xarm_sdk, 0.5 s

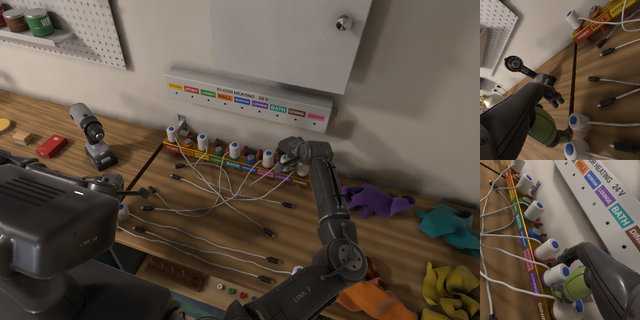R 677 -212 119, 24 2 -97, 69 70 19, 27, tips 13 26 124, 24 69 125, 6 68 125, -10 43 56, -22 42 51. L 378 246 83, 3 21 -98, -87 -48 -13, 51, tips 15 -14 124, 24 -80 126, 6 -79 125, -10 -40 66, -22 -39 59. Base. Camera -59 -299 875, 66 22 -72, 33 -94 1
right.set_servo_cartesian([677.0, -212.1, 119.3, 169.2, 8.7, 133.4])
right.set_gripper_position(242)
right.move_thumb(13.4, 25.9, 123.9)
right.move_index(23.8, 68.6, 125.2)
right.move_middle(5.8, 67.8, 125.3)
right.move_ring(-9.7, 42.9, 55.7)
right.move_little(-21.9, 41.5, 50.9)
left.set_servo_cartesian([377.9, 246.4, 82.5, -172.5, 9.9, -59.9])
left.set_gripper_position(452)
left.move_thumb(15.2, -13.8, 124.2)
left.move_index(23.9, -80.3, 125.7)
left.move_middle(5.8, -79.4, 125.0)
left.move_ring(-9.8, -39.9, 65.6)
left.move_little(-21.6, -39.5, 59.0)
base.move(0.0, 0.0, 0.0)

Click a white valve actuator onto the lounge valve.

right.set_servo_cartesian([677.4, -213.1, 118.1, 170.3, 8.4, 133.7])
right.set_gripper_position(112)
right.move_thumb(18.3, 55.8, 113.3)
right.move_index(21.9, 52.9, 120.1)
right.move_middle(5.4, 52.6, 119.1)
right.move_ring(-9.8, 42.3, 55.8)
right.move_little(-21.4, 41.1, 51.7)
left.set_servo_cartesian([380.7, 246.1, 81.6, -172.6, 10.0, -59.9])
left.set_gripper_position(450)
left.move_thumb(15.2, -14.1, 124.2)
left.move_index(23.8, -80.1, 125.7)
left.move_middle(5.8, -79.4, 124.9)
left.move_ring(-9.9, -40.3, 65.5)
left.move_little(-21.5, -39.5, 59.1)
base.move(0.1, 0.0, 0.0)
